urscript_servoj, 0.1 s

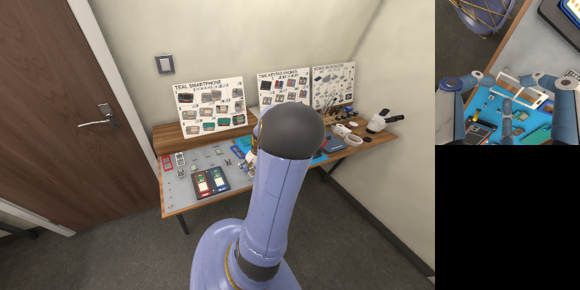R joints 21 12 -10 123 2 46 -36, 370 -179 50, -1 0 -100, 100 8 -1, 46, tips 0 -30 133, 27 15 132, -27 15 132. Torso joints 382. Base. Camera 18 124 648, 68 -23 -69, -32 -95 0
servoj([0.3589, 0.2025, -0.1752, 2.1460, 0.0373, 0.8031, -0.6351])
rq_move(173)
set_thumb([0.000, -0.030, 0.133])
set_index([0.027, 0.015, 0.132])
set_middle([-0.027, 0.015, 0.132])
set_torso([0.382])
set_base([0.000, 0.000, 0.0000])

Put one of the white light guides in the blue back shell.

servoj([0.2668, 0.1700, -0.1382, 2.1785, 0.0206, 0.8201, -0.4784])
rq_move(200)
set_thumb([0.000, -0.029, 0.132])
set_index([0.022, 0.013, 0.130])
set_middle([-0.021, 0.014, 0.130])
